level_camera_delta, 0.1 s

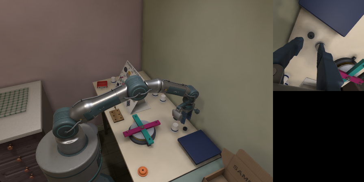R 328 916 845, -3 100 -4, -78 -5 -63, 46. Base. Camera 1022, 0 61 79, 100 0 0

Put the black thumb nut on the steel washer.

R516540503503500497500 B500500500
